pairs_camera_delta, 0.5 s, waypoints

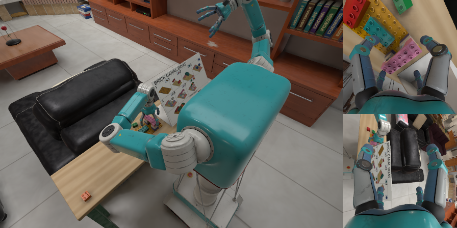R 166 -440 873, -81 53 27, -24 -71 66, 126, tips 0 -73 123, 72 0 123, 0 72 123, -72 0 123. L -123 28 1045, 1 67 74, -71 -52 47, 107, tips 0 60 123, 60 0 123, 0 -61 123, -60 0 123. Base. Camera 858, -2 -67 -74

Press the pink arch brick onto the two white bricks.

R: position x=+0 y=+0 z=+0 ring ring_x=+0 ring_y=+0 ring_z=+0 | L: position x=+0 y=-12 z=-14 rotation rx=-0.1 ry=+0.1 rz=+0.0 grip=+1 thumb thumb_x=+0 thumb_y=+0 thumb_z=+0 index index_x=+1 index_y=+0 index_z=-1 middle middle_x=+0 middle_y=+0 middle_z=+0 ring ring_x=+0 ring_y=+0 ring_z=+0 | base forward=+0 left=+0 turn_left=+0.0
